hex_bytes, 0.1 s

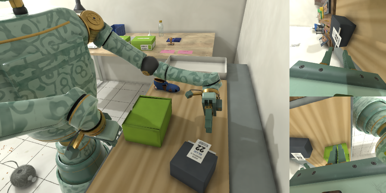R -149 422 374, 11 94 33, -95 0 32, 4. L 188 482 466, -26 40 -88, 27 90 34, 33. Base. Camera 597, -6 57 82, 100 10 0

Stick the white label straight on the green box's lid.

6C87AE886800800800FAA803811826800800800B2D800800800
